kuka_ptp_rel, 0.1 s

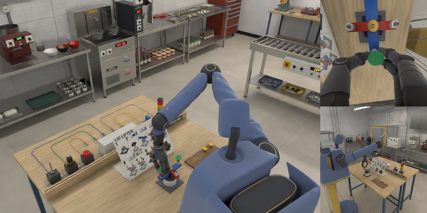R joints 112 15 -109 126 -67 14 14, 520 41 155, -7 -2 -100, -99 -9 7, 17, tips 0 -20 176, 15 19 177, -15 20 177. Torso joints 728. Base. Camera -509 672 1372, 72 -44 -53, -53 -85 -1

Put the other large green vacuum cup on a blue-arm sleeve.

PTP_REL {A1 0.10, A2 0.04, A3 0.10, A4 0.03, A5 -0.05, A6 0.15, A7 0.02}
GRIP(48.8)
SET_thumb({thumb_x 0.0, thumb_y -1.1, thumb_z 0.5})
